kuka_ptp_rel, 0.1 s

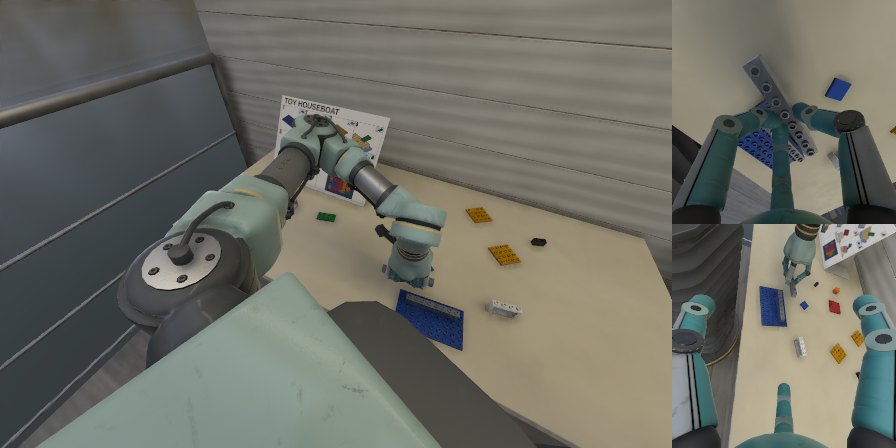R joints 47 59 -22 118 -89 99 -157, 385 -188 274, -4 82 -56, 100 3 -2, 142, tips 0 -82 147, 71 41 147, -71 41 147. L joints 84 40 -99 135 -147 101 91, 391 144 66, 22 -3 -98, 88 43 18, 9, tips 0 18 146, 6 -8 142, -5 -8 142. Torso joints 284. Base. Camera 77 58 576, 44 49 -75, 75 -67 0

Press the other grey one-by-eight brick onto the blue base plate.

L: PTP_REL {A1 -0.72, A2 -4.23, A3 0.50, A4 -1.84, A5 1.07, A6 1.50, A7 1.47}
L: GRIP(0.0)
